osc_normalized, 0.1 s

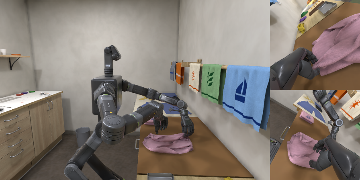R 343 -168 952, 3 9 -100, 35 93 9, 38, tips 15 20 124, 21 74 125, 4 73 125, -13 74 121, -28 76 109. L 558 10 845, 0 0 -100, -17 98 0, 24, tips 15 -27 124, 21 -66 126, 4 -66 125, -13 -67 122, -28 -69 109. Base. Camera 253 -1152 1390, -6 98 -18, 100 6 -1

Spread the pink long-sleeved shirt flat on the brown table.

[0.000, 0.000, 0.000, 0.000, 0.000, 0.000, 0.20, 0.000, 0.000, 0.000, 0.000, 0.000, 0.000, 0.000, 0.000, 0.000, 0.000, 0.000, 0.000, 0.000, 0.000, 0.000, 0.000, 0.000, 0.009, 0.000, 0.000, 0.000, 0.40, 0.000, 0.008, 0.000, 0.000, -0.009, 0.000, 0.000, -0.008, 0.000, 0.000, -0.009, 0.000, 0.000, -0.008, 0.000, 0.000, 0.000, 0.000]
